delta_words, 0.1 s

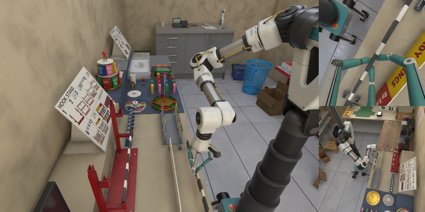R 165 702 544, -4 100 -1, -100 -4 -5, 16, tips 0 -8 200, 16 8 199, -15 9 200. Base. Camera 760, 0 55 83, 100 0 0

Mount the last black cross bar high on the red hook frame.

R left 39 up 33 tipright 1 close 15t500508497i499494499m503493498 B500500500
